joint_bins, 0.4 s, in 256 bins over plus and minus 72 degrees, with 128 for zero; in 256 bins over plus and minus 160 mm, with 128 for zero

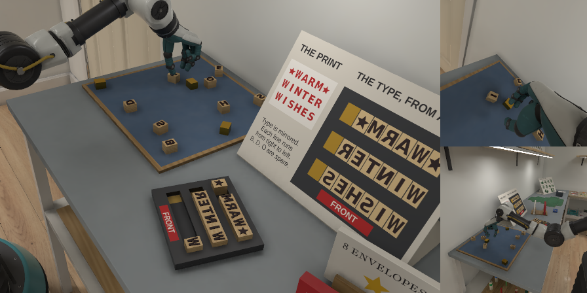R joints 50 1 65 7 -76 -9, 683 -226 80, -1 0 -100, 99 15 -1, 29, tips 15 25 124, 23 68 125, 6 69 125, -10 40 66, -21 40 59. Torso joints 312. Base. Camera 47 -1083 635, 55 58 -60, 76 -65 6

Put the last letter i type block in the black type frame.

138 125 110 134 135 114 75 128 128 128 128 128 128 128 128 128 128 128 128 128 128 128 128 128 128 128
